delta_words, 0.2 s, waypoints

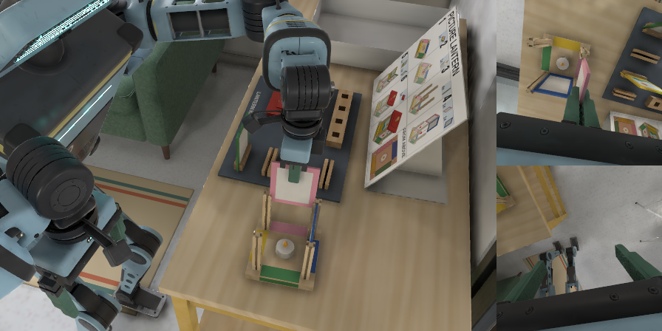R -215 613 340, 0 100 0, -39 0 -92, 110. L 89 696 593, 0 100 -1, 21 1 98, 3. Base. Camera 904, 0 75 66, 100 0 0

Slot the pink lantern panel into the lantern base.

R right 0 L left 1 down 17 tipaway 0 close 3 B500500500
